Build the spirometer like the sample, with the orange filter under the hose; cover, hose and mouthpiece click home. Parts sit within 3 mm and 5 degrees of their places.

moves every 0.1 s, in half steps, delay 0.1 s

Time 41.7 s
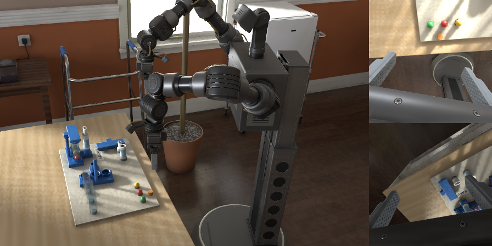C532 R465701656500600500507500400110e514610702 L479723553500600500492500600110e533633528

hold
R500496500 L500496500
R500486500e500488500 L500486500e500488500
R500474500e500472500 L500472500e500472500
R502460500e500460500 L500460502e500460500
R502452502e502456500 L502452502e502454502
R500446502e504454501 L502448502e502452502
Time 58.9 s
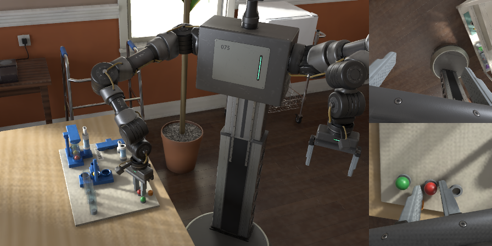C532 R465769560500600500427500569026e430665596 L613682492500600500408500539110e659593529

hold
hold
hold
R498484500
R493468505
R474460516
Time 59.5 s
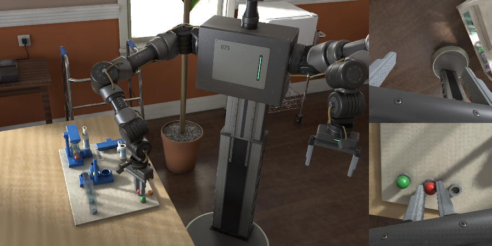C532 R465767560500600500427500568020e430664597 L613683492500600500408500539110e659593529

R452464532500502500500
R428468546500506500500
R412474556500506500500e449470577
R404480561500508500500e450468585
R404484561500508500500
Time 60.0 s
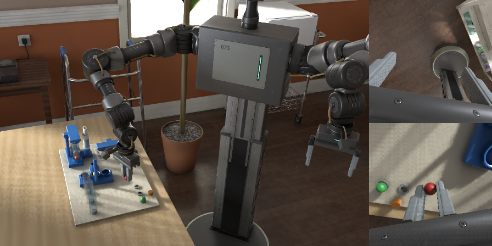C532 R449759570500600500429500571020e420657609 L613682492500600500408500539110e659593529

R408488561502506500500
R417494553502504500500
R437504540500504500500
R459512525
R481512511
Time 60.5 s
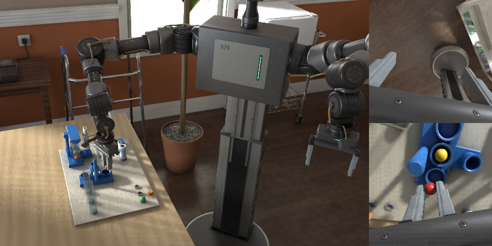C532 R429758583500600500433500574020e412652629 L613682492500600500408500539110e659593529

hold
R500500500
hold
hold
R500508500
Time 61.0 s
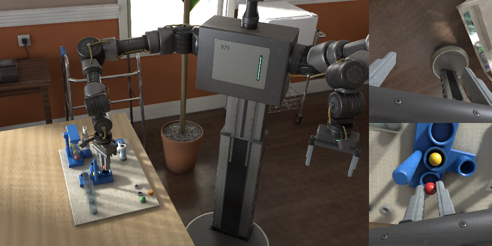C532 R427759584500600500433500574020e412653631 L613682492500600500408500539110e659593529

R500516500
R502518500
R502514498
R500514500
R500512502
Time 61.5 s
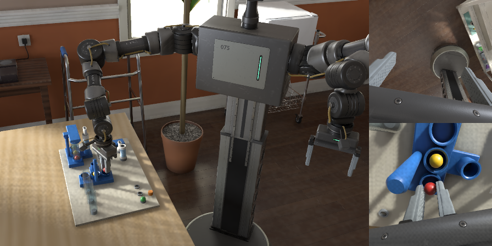C532 R428762584500600500433500574020e412655630 L613682492500600500408500539110e659593529

R500508502
hold
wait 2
R500500500500500500509
hold
hold
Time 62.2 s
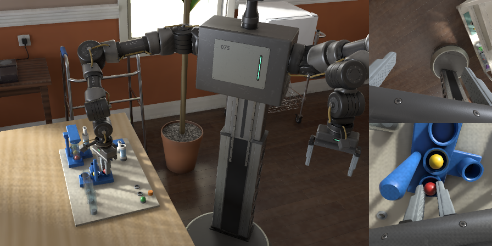C532 R428764584500600500433500574020e413656630 L613682492500600500408500539110e659593529

hold
hold
hold
R502482500
R504466497500500500514
R516462485
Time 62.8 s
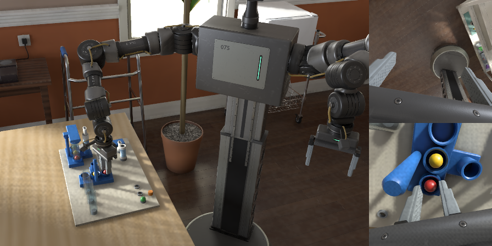C532 R428762584500600500433500574029e412655630 L613682492500600500408500539110e659593529

R534472472500502500500
R557480453500504500500e517492441
R574488440500504500500
R584494430500504500500
R588498428502506500500
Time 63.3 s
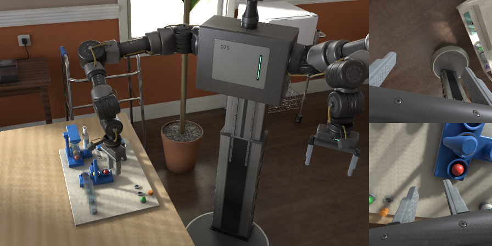C532 R440756574500600499435500576043e415652621 L613682492500600500408500539110e659593529

R588502428500506500500
R588506430500506500500
R587510432500506500500e560512414
R577512437500506500500
R559516450
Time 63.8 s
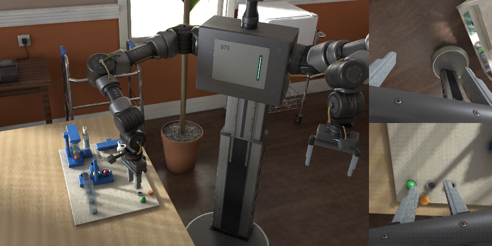C532 R462757555500600500439500579043e427656598 L613682492500600500408500539110e659593529

R540518468
R518514487
R506506497
hold
hold
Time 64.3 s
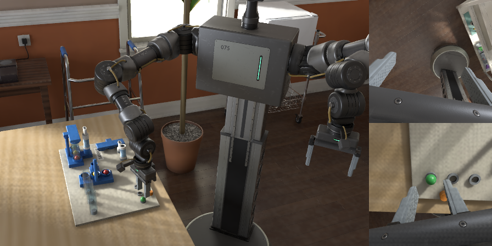C532 R469760549500600500440500580043e435660589 L613682492500600500408500539110e659593529

hold
R500522500
R498544500
R498548502
R498534500
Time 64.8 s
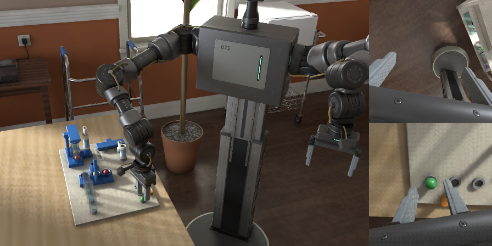C532 R469766549500600500440500580043e436662589 L613683492500600500408500539110e659593529

R500518500
hold
hold
R500498500500500500476
hold
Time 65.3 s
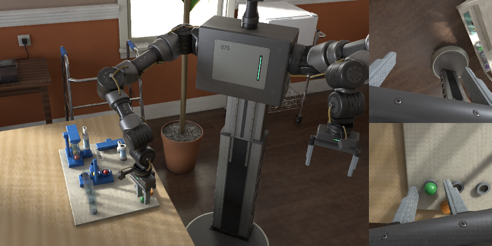C532 R469769549500600500440500580043e437666589 L613682492500600500408500539110e659593529

hold
hold
hold
hold
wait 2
R498482500
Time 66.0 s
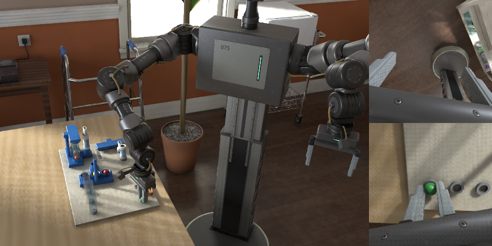C532 R469769549500600500440500580020e437665589 L613682492500600500408500539110e659593529

R492464503
R473450506500502500500
R449448512500504500500
R426444516500506500500
R410446520500508500500
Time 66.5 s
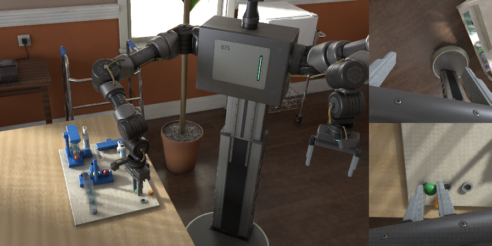C532 R462759551500600500441500581020e432659592 L613683492500600500408500539110e659593529

R402448523500508500500e452454556
R403450525500510500500e456454557
R408450530500510500500
R410450536502510500500
R411450542502510500500
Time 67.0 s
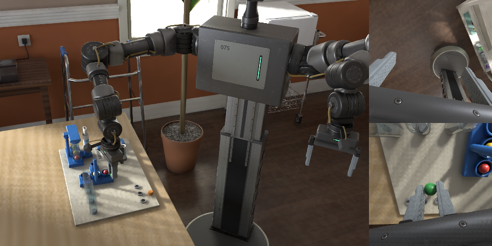C532 R438745558500600499448501585020e421648607 L613683492500600500408500539110e659593529

R412452548500512500500
R417456553500512500500
R425464554500510500500
R437486548500508502500
R447508539500506502500
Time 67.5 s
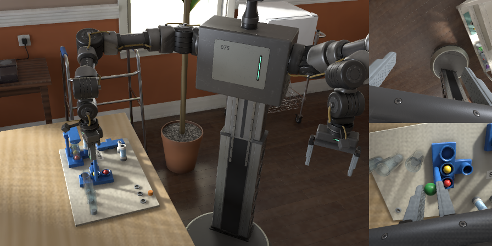C532 R417735571500600499456501590020e413642625 L613682492500600500408500539110e659593529

R458538531502506500500e495514519
R465560524502506500500e499522506
R476582516500506500500e501538496
R485592510500506500500e507544491
R493578507
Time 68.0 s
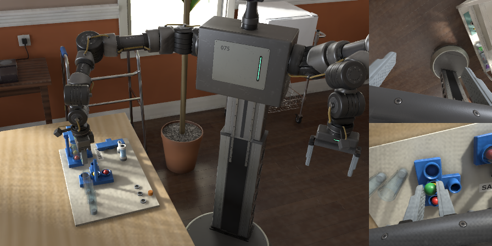C532 R408749578501600500461500592020e412646630 L613683492500600500408500539110e659593529

R496556503498502502500
R500530500
R502510500
hold
hold
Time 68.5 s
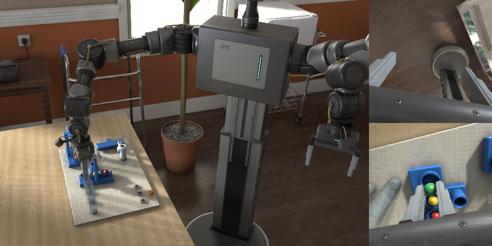C532 R407759578500600500463500593020e413653627 L613682492500600500408500539110e659593529

hold
R500506500
R500514498
R500518500
R500516500
R500514502
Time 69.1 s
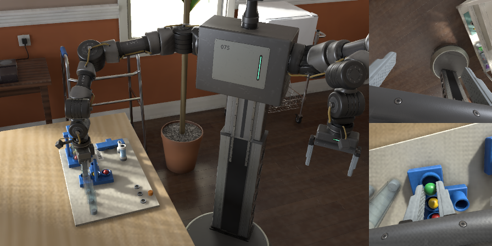C532 R407761578500600500463500593020e413655627 L613682492500600500408500539110e659593529

R500512500
R500508500
hold
hold
hold
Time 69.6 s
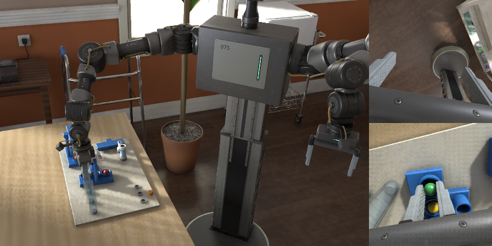C532 R407764578500600500463500593020e414656626 L613682492500600500408500539110e659593529

R500498500500500500509
hold
R500500500
hold
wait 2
R500478500
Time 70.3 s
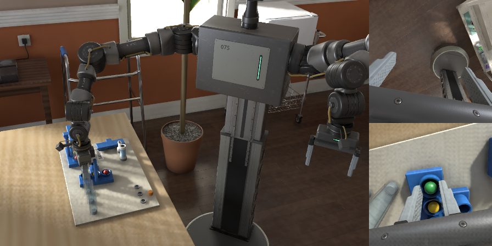C532 R407764578500600500463500593029e414656626 L613682492500600500408500539110e659593529

R500456500500504500523
R500434498500514500500
R502428498502526498500
R505428491500532498500
R506438489500534500500
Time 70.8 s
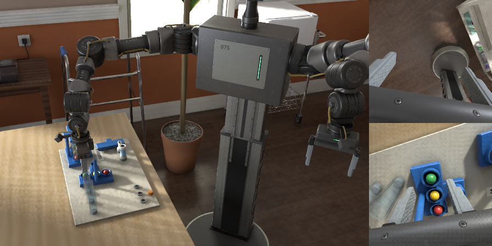C532 R407752578500600500472500596052e412650629 L613682492500600500408500539110e659593529

R507444481500534500500
R508450474502534500500
R513462466502532500500
R518474457500532500500
R522488446500532500500
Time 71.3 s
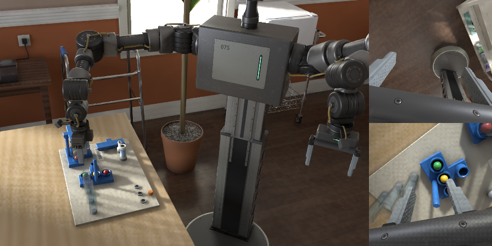C532 R409738572500600500501500600052e412645628 L613682492500600500408500539110e659593529

R521500442500530500500e519500440
R517512455500520500500
R512518470500510500500
R506516489500504500500
hold
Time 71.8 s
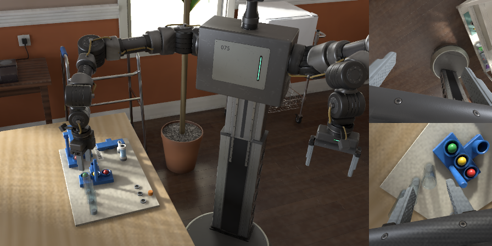C532 R413739560500600500522500598052e416646616 L613683492500600500408500539110e659593529

hold
hold
hold
R500518498
R500536500
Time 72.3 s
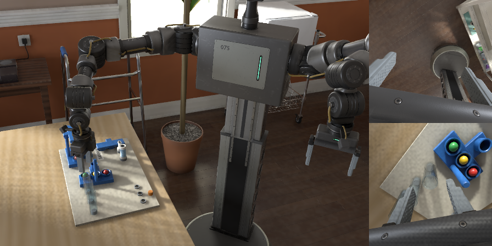C532 R414740560500600500523500597052e416646616 L613682492500600500408500539110e659593529

R500546502
R498544500
R498534500
R500524500
hold
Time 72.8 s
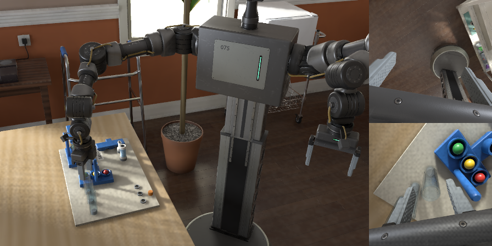C532 R413750560500600500523500597052e418652614 L613682492500600500408500539110e659593529

R502504500
hold
R500500502500500500475
hold
hold
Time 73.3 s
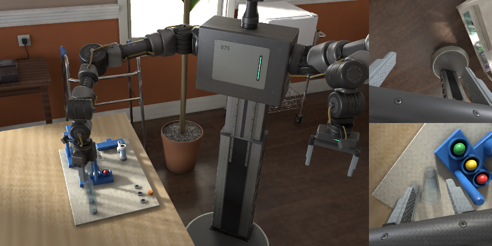C532 R414751560500600500523500597052e418653614 L613682492500600500408500539110e659593529

hold
hold
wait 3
R500484500
R500468500
R500454500500502500500
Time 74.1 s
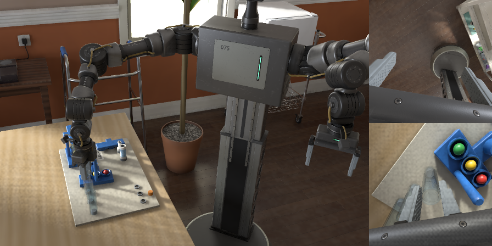C532 R414750560500600500523500597029e418653614 L613682492500600500408500539110e659593529

R497450507500504500500
R491454518500510500500
R483466531500516500500
R475476546500526500500
R470484557502532500500
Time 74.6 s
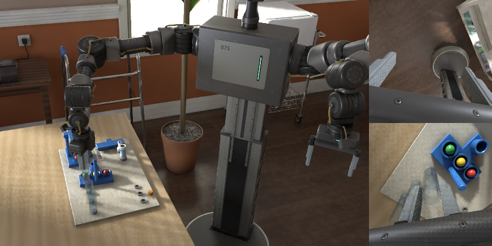C532 R412739563500600500529500596029e415647619 L613683492500600500408500539110e659593529

R473488563502534498500
R483490559500534498500e483490557
R499492549500530500500
R518492536500526500500
R538496522500522500500
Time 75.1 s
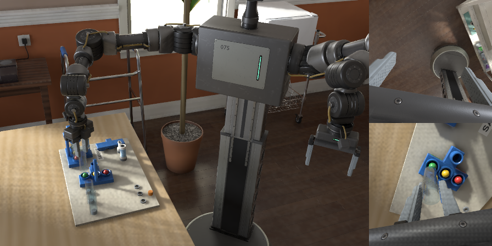C532 R407736578500600500555500584029e411645634 L613682492500600500408500539110e659593529

R549502515500522500500
R544514507500518500500
R529522506502510500500
R514518502502504500500
hold
